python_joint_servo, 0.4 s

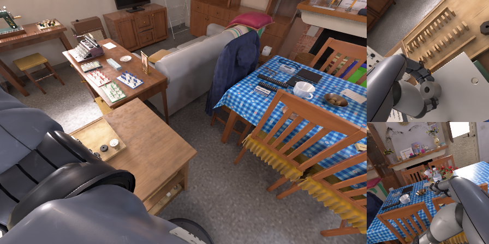R joints -10 46 64 126 82 -75 52, 407 -451 529, 61 63 -48, 78 -59 22, 96, tips 15 -12 123, 21 106 124, 4 106 125, -13 107 122, -28 104 102. L joints 4 114 -123 123 135 48 22, -58 556 170, -9 -14 -99, -19 -97 16, 25, tips 15 -28 124, 23 -68 125, 6 -67 125, -10 -43 56, -22 -41 51. Torso joints 861. Base. Head 35 51. Camera 112 45 747, 52 36 -78, 57 -82 0
right.servo_j([-0.177, 0.802, 1.116, 2.196, 1.437, -1.303, 0.901])
right.gripper.move(0.096)
right.move_thumb(0.015, -0.012, 0.123)
right.move_index(0.021, 0.106, 0.124)
right.move_middle(0.004, 0.106, 0.125)
right.move_ring(-0.013, 0.107, 0.122)
right.move_little(-0.028, 0.104, 0.102)
left.servo_j([0.073, 1.991, -2.140, 2.155, 2.362, 0.833, 0.384])
left.gripper.move(0.025)
left.move_thumb(0.015, -0.028, 0.124)
left.move_index(0.023, -0.068, 0.125)
left.move_middle(0.006, -0.067, 0.125)
left.move_ring(-0.010, -0.043, 0.056)
left.move_little(-0.022, -0.041, 0.051)
torso.move(0.861)
base.move(0.000, 0.000, 0.000)
head.move(0.605, 0.887)

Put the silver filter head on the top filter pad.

right.servo_j([-0.177, 0.800, 1.116, 2.192, 1.438, -1.302, 0.897])
left.servo_j([0.071, 1.988, -2.135, 2.156, 2.382, 0.825, 0.385])
left.gripper.move(0.010)
left.move_thumb(0.017, -0.056, 0.114)
left.move_index(0.022, -0.054, 0.121)
left.move_middle(0.006, -0.054, 0.120)
left.move_ring(-0.010, -0.044, 0.055)
left.move_little(-0.021, -0.041, 0.051)
